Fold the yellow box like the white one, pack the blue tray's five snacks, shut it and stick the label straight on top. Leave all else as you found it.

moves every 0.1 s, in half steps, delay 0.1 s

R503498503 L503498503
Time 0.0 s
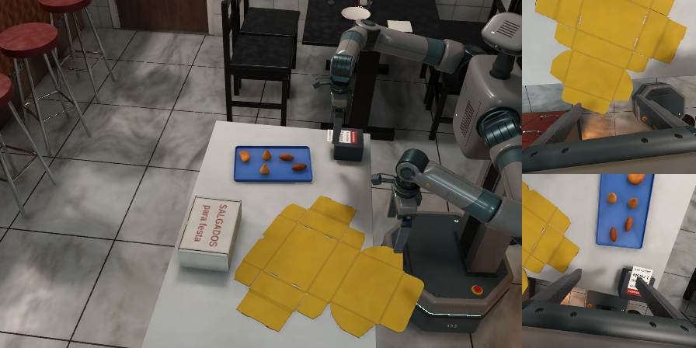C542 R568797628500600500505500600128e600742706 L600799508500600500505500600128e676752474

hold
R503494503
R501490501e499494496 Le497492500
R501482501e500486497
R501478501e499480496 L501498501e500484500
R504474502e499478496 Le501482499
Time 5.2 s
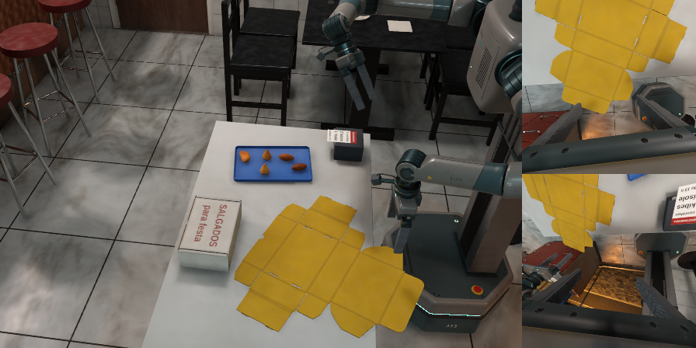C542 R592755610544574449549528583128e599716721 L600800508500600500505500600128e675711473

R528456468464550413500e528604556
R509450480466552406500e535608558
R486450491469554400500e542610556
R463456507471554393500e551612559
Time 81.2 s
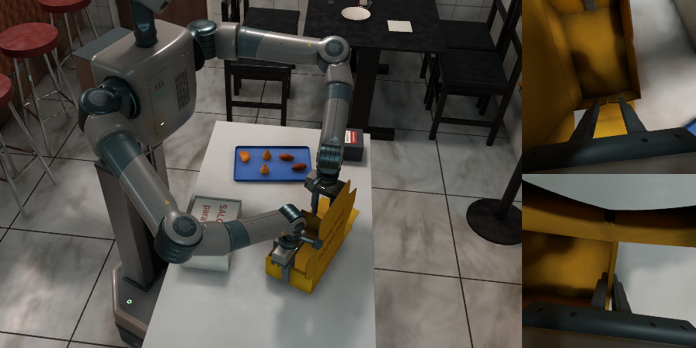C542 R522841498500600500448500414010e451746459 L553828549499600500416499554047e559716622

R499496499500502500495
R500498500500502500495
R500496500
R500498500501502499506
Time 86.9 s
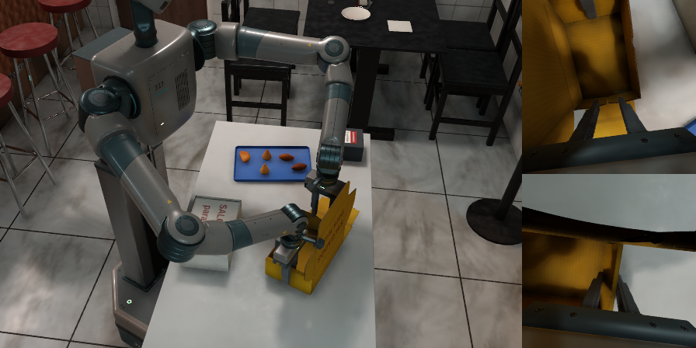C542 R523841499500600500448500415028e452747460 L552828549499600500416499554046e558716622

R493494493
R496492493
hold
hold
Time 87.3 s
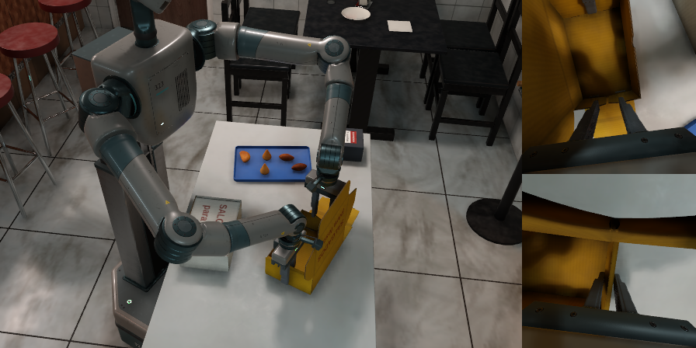C542 R522840498500600501448500415022e451746459 L553828549499600500416499554046e559716622

hold
R500500500499500501490
hold
hold
hold
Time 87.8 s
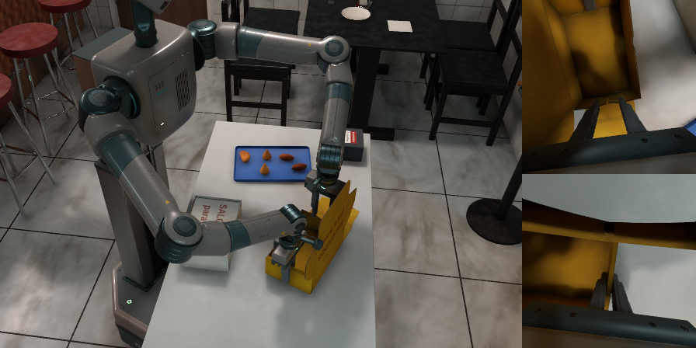C542 R522840497500600500448500415012e451746459 L553828549499600500416499554046e558716622

R500498500499500499488
hold
hold
hold
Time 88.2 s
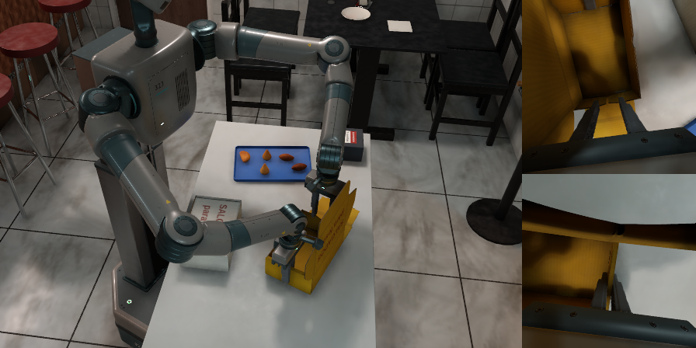C542 R522840497499600499448499414009e451746460 L553828549499600500416499554046e558716622

hold
hold
R500498500
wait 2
R501504499503502497505
R501510499e500502500
R501516499
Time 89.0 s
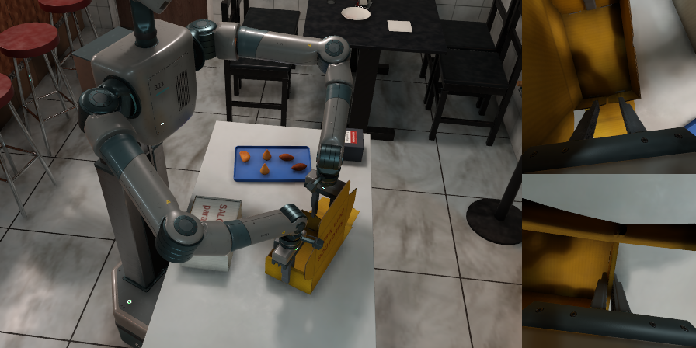C542 R522841497499600500448499414009e451746460 L553828549499600500416499554046e558716622

R500516500
R500520500
R500522500
R500524500
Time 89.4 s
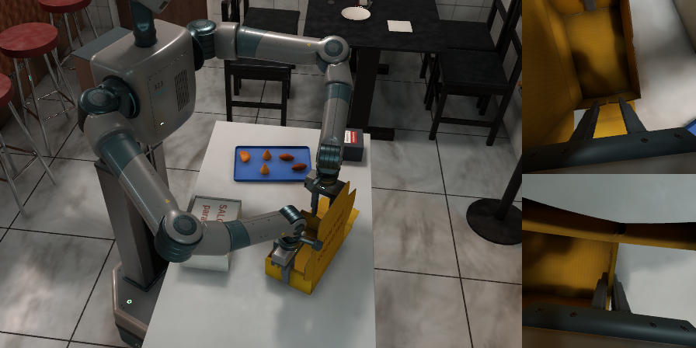C542 R522841497500600500448500414009e451746460 L552828549500600500416500554046e558716621

R500522500501502499513
hold
hold
hold
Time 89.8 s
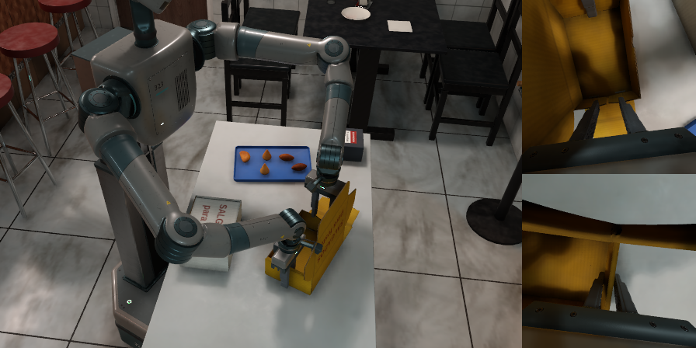C542 R522845497500600501448501415023e451748460 L552828549499600500416499554046e558716622

R499494501
R499474501
R500450500
R499424499
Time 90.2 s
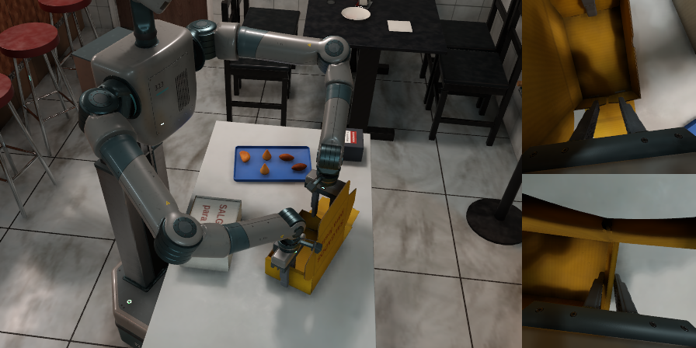C542 R522841497501600501448501415023e451746459 L553828549499600500416499554046e559716622

R499410499
R500406500
R499414499e502450487
R493440490
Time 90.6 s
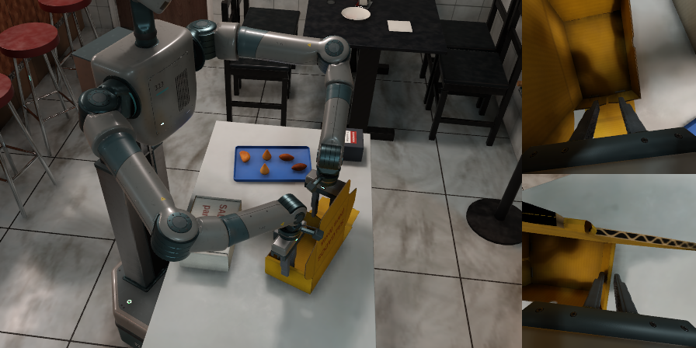C542 R522828497501600501448501415022e450740456 L553828549499600500416499554046e559716622

R486468480
R488500484
R493518490
R499528499
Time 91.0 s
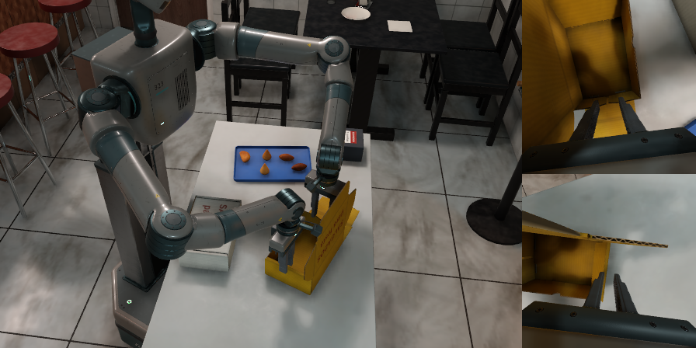C542 R520823494501600501448501415022e447736454 L552828549499600500416499554046e558716621

R500530500
R500530503
R499536501
R499542501
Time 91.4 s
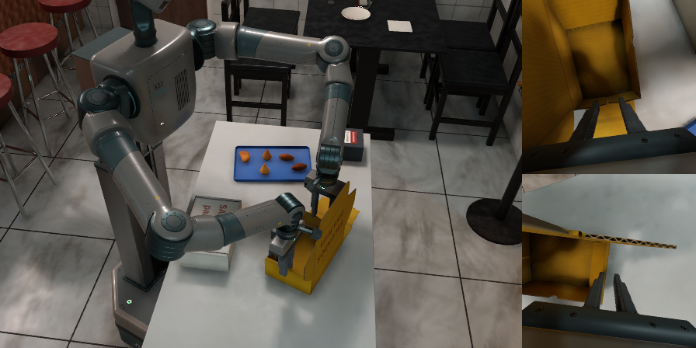C542 R520825494501600501448502415022e447738454 L552828549500600500416500554046e558716621

R499548501
R497550500
hold
hold
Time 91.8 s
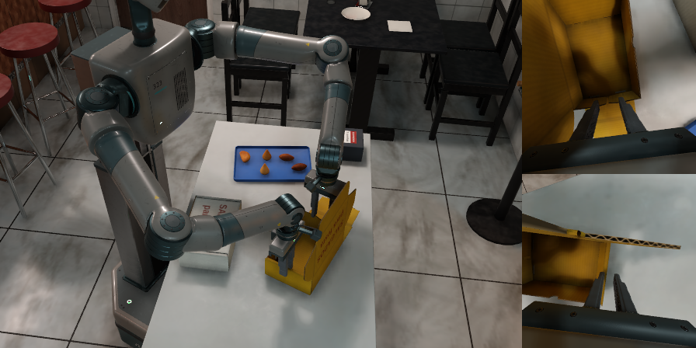C542 R521826495502600502448503415022e447739454 L552828549500600499416500554046e558716621

R497516497
R497490497
R497468497e504476496
R499452501496500501533e507466496
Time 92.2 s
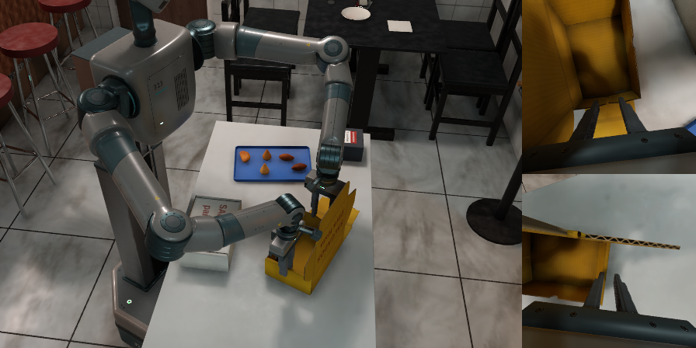C542 R521825494501600502448502415022e447738454 L552828549499600500416499554046e558716622

R508458514
R516486529
R522520535
R522542532
